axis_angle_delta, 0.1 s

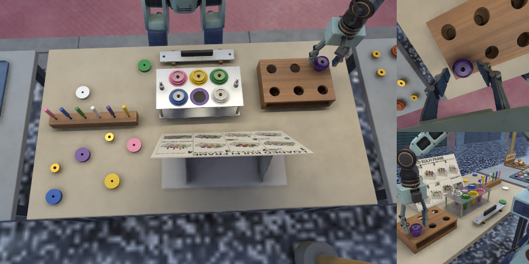R 354 479 109, -1 0 -100, -13 -99 0, 71. Base. Camera 907 18 1022, -32 2 -95, 4 100 1

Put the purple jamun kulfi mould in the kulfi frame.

position: 0.0 0.0 -0.1; rotation: -0.11 -0.99 0.00 0.5; gripper: 4.3
base: 0.0 0.0 0.0
